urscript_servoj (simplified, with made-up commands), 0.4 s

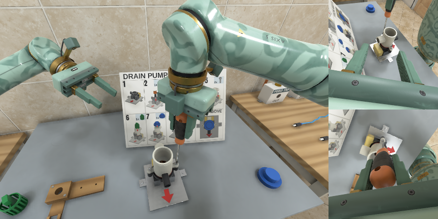R joints 111 12 -77 98 -126 130 74, 435 2 235, -1 0 -100, -53 -85 0, 33. L joints 93 58 -69 84 -69 106 -108, 503 224 262, -23 -85 -47, -97 26 0, 54. Torso joints 241. Base. Head 8 39. Camera 194 12 486, 77 10 -63, 13 -99 0
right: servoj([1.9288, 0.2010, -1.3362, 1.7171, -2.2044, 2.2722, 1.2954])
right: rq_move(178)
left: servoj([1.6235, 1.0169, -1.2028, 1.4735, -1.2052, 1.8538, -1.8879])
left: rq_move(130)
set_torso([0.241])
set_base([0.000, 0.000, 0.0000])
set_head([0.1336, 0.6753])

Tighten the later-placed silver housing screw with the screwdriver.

right: servoj([2.0238, 0.2100, -1.4437, 1.7068, -2.0363, 2.1156, 0.4527])
right: rq_move(201)
set_base([0.000, 0.000, -0.0004])
